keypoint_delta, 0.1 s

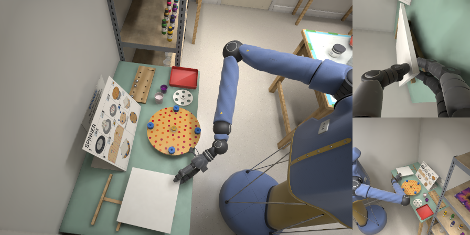R 71 1037 272, -75 43 -50, 36 90 23, 8, tips 0 -13 173, 15 18 177, -15 18 177. Base. Camera 1114, 5 85 52, 100 -6 0

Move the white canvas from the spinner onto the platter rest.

R500513500506518505501502502t500531478i500481493m500481493 B500500500
